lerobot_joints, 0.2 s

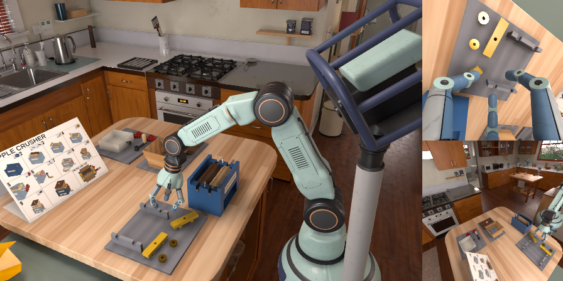R joints 8 18 104 12 42 4, 518 -37 1063, 21 10 -97, 92 -35 17, 53, tips 0 -35 147, 30 17 147, -30 17 147. Torso joints 307. Base. Camera 194 823 1845, 15 -85 -50, -99 -17 -1
{"j1.pos": 7.6, "j2.pos": 17.8, "j3.pos": 103.5, "j4.pos": 11.8, "j5.pos": 42.2, "j6.pos": 4.4, "grip.pos": 38, "thumb_x.pos": 0.0, "thumb_y.pos": -34.9, "thumb_z.pos": 146.7, "index_x.pos": 30.2, "index_y.pos": 17.1, "index_z.pos": 146.8, "middle_x.pos": -29.9, "middle_y.pos": 17.4, "middle_z.pos": 146.6, "t1.pos": 306.6, "forward.pos": 0.0, "left.pos": 0.0, "turn_left.pos": 0.0}

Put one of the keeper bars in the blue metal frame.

{"j1.pos": 4.4, "j2.pos": 24.1, "j3.pos": 98.3, "j4.pos": 17.4, "j5.pos": 45.6, "j6.pos": 4.3, "grip.pos": 38, "thumb_x.pos": 0.0, "thumb_y.pos": -34.9, "thumb_z.pos": 146.8, "index_x.pos": 30.6, "index_y.pos": 17.2, "index_z.pos": 146.8, "middle_x.pos": -30.3, "middle_y.pos": 17.0, "middle_z.pos": 146.8, "t1.pos": 306.6, "forward.pos": -0.1, "left.pos": 0.1, "turn_left.pos": 0.0}
